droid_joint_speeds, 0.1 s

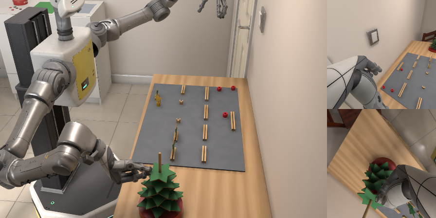R joints -4 70 37 94 -91 78 -24, 548 -590 165, 96 28 -8, -8 -3 -100, 0, tips 18 45 134, 18 58 135, 7 49 68, -11 47 60. L joints 77 66 -18 81 106 -100 19, 639 330 350, -22 -37 -90, -86 52 0, 104, tips 9 10 133, 25 -112 135, 6 -113 135, -11 -113 131. Torso joints 531. Base. Camera 749 -1334 893, -16 82 -55, 98 19 -1

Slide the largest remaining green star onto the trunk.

[-0.02, -0.02, 0.00, 0.01, -0.01, -0.02, -0.01, 1.00, -0.005, -0.140, 0.065, -0.027, 0.127, 0.069, 0.000, 0.000, 0.000, 0.000, 0.000, 0.000, 0.00, 0.00, 0.00, 0.00, 0.00, 0.00, 0.00, 0.00, 0.000, 0.000, 0.000, 0.000, 0.000, 0.000, 0.000, 0.000, 0.000, 0.000, 0.000, 0.000, 0.000, 0.000, 0.000, 0.00]
